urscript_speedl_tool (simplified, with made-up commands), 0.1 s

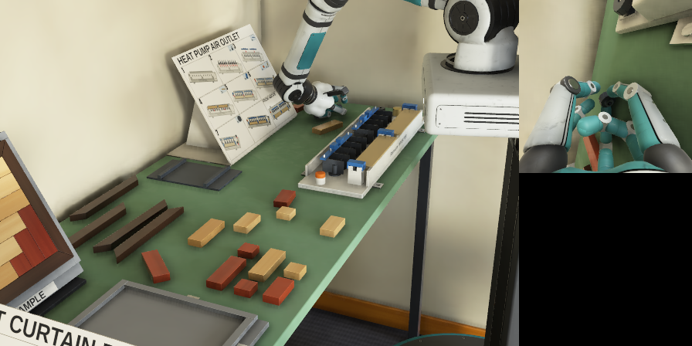R 215 669 2036, 60 47 65, -66 75 8, 28, tips 0 -27 147, 17 -6 147, -13 -17 93, -10 16 147, -25 -8 146. Base. Camera 688, -1 40 92, 100 3 0

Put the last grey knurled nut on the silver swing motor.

speedl(in_tool([0.000, 0.000, 0.000, 0.00, 0.00, 0.00]), a=5)
rq_move(234)
set_thumb([0.000, 0.000, 0.000])
set_index([0.000, 0.000, 0.000])
set_middle([0.000, 0.000, 0.000])
set_ring([0.000, 0.000, 0.000])
set_little([0.000, 0.000, 0.000])
set_base([0.000, 0.000, 0.00])
